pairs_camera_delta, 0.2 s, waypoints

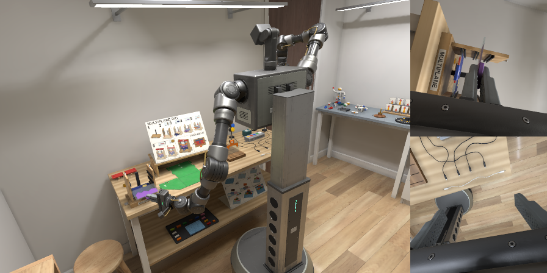R 583 -427 1760, 8 92 37, 88 -24 41, 110. L -303 328 1243, -91 -9 41, -8 -92 -37, 6. Base. Camera 840, -8 -92 -37

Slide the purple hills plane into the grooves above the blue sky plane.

R: position x=+0 y=+0 z=+0 | L: position x=-3 y=-2 z=+5 rotation rx=+0.1 ry=+0.0 rz=+0.0 grip=-6 | base forward=+0 left=+0 turn_left=+0.0
